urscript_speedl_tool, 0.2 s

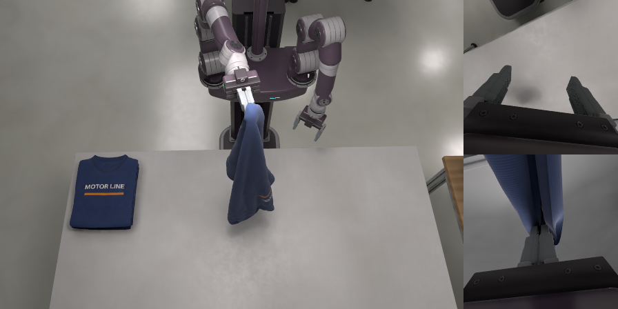R 41 865 535, 21 -14 -97, 98 -2 22, 5. L 311 1479 813, -14 97 -17, 85 3 -53, 94. Base. Camera 1732, -1 90 43, 100 1 0

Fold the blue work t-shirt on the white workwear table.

speedl(in_tool([-0.004, -0.049, 0.019, 0.31, -0.09, -0.02]), a=5) # right
rq_move(246) # right
speedl(in_tool([-0.006, 0.039, 0.003, -0.35, 0.09, -0.01]), a=5) # left
rq_move(0) # left
set_base([0.000, 0.000, 0.00])
